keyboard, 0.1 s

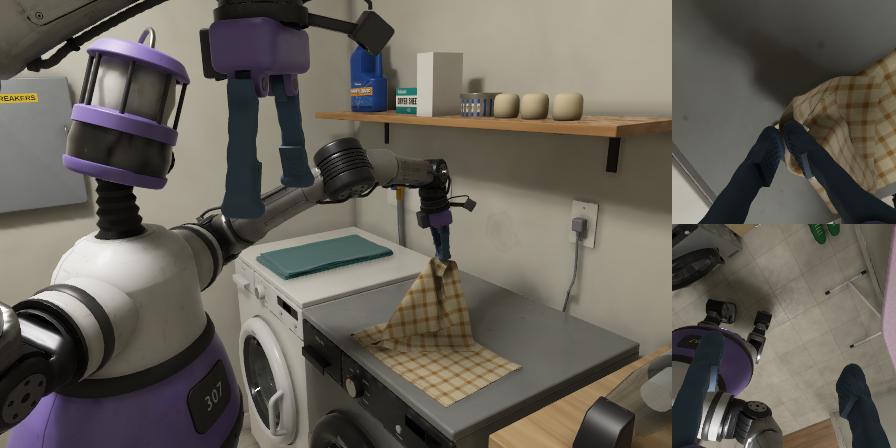R -53 74 392, 0 100 0, -26 0 -97, 100. L 251 401 1154, 19 98 7, 19 3 -98, 2. Camera 582, -1 26 96, 100 3 0

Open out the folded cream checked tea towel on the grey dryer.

L> a11 r2 w21 q1 z3
